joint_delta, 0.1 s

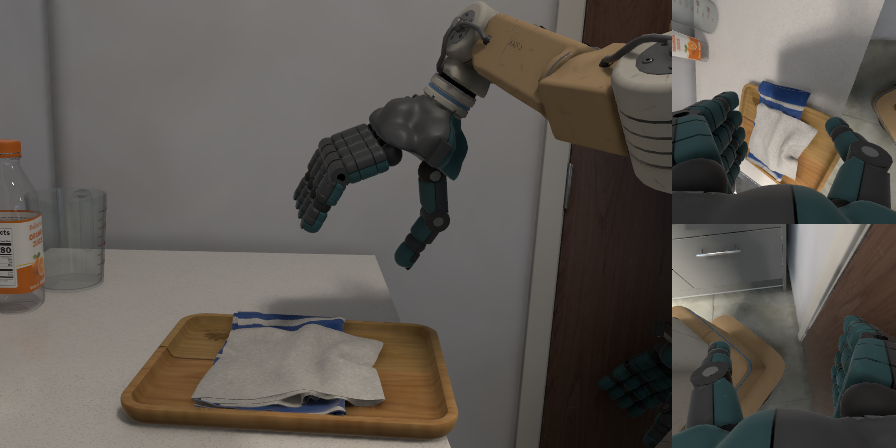R joints -23 8 65 80 -34 -15, 230 -226 621, 51 41 -75, 61 -80 -3, 156, tips 0 -96 181, 43 93 184, 14 93 184, -14 93 184, -43 93 184. L joints -11 59 135 33 -89 88, 394 450 1063, 45 25 -86, -46 -76 -46, 124, tips 0 76 180, 43 -73 184, 14 -73 184, -14 -73 184, -43 -73 184. Torso joints 672. Camera -154 1108 1245, 65 -73 -21, -74 -67 3

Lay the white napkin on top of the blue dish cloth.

done
